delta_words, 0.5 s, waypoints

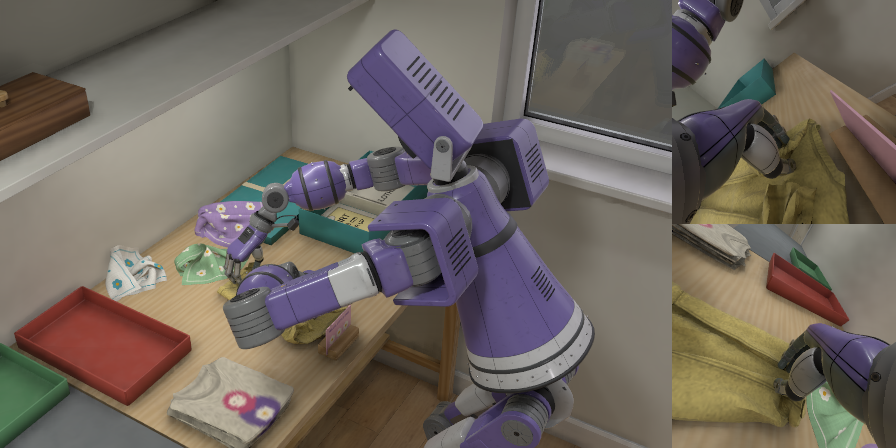R -226 1259 1642, 1 100 0, -80 0 -59, 17, tips 16 33 122, 21 64 124, 4 66 124, -12 63 122. L -45 1256 1522, 8 98 16, -45 17 -88, 26, tips 15 -26 124, 21 -67 125, 4 -68 125, -13 -68 121. Base. Camera 1281, 0 55 83, 100 0 0

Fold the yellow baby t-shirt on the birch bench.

R left 2 up 14 near 5 tipaway 0 open 2t500497501i500501501m500500500r500498500 L left 4 up 14 near 6 tipnear 6 tipleft 3 open 1t500501500i500499500m500500500r500500500 B500500500
